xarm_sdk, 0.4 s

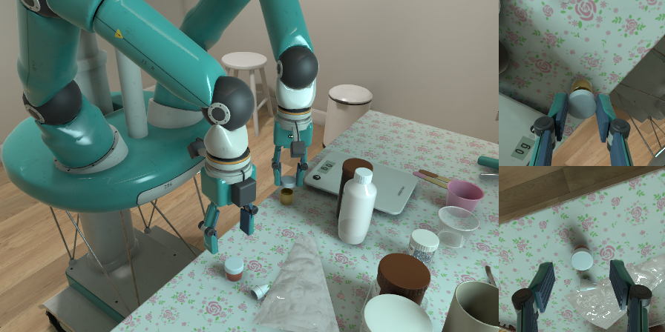R 519 -204 84, 0 0 -100, 26 97 0, 60. L 496 22 68, 0 0 -100, -83 -56 0, 31. Camera 841 -608 543, -49 69 -53, 81 58 2
right.set_servo_cartesian([518.7, -203.6, 83.7, 179.8, -0.1, 164.8])
right.set_gripper_position(535)
left.set_servo_cartesian([496.3, 22.0, 68.1, -180.0, 0.3, -56.2])
left.set_gripper_position(277)

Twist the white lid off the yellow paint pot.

right.set_servo_cartesian([519.0, -203.8, 83.2, 179.8, -0.1, 164.8])
left.set_servo_cartesian([523.7, -13.5, 49.7, -179.9, 0.3, -56.3])
left.set_gripper_position(4)
